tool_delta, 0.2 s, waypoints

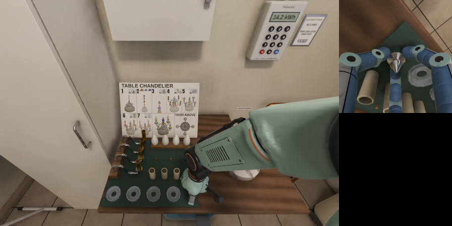R 88 603 220, 0 100 0, -97 0 -26, 20, tips 0 -17 146, 16 10 146, -16 9 146. Base. Head 0 41. Camera 636, 0 66 75, 100 0 0

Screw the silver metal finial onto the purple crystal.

R496485469500500496485t500510495i486491493m513492493 B500500500
